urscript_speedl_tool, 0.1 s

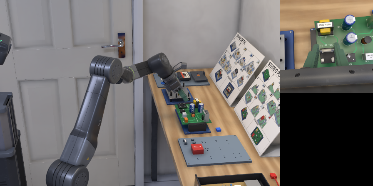R 209 834 1753, 57 82 5, 10 0 -99, 31. Base. Camera 1728, 0 42 91, 100 1 0

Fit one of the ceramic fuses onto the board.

speedl(in_tool([-0.008, 0.009, 0.015, 0.00, 0.00, 0.00]), a=5)
rq_move(207)
set_base([0.000, 0.000, 0.00])
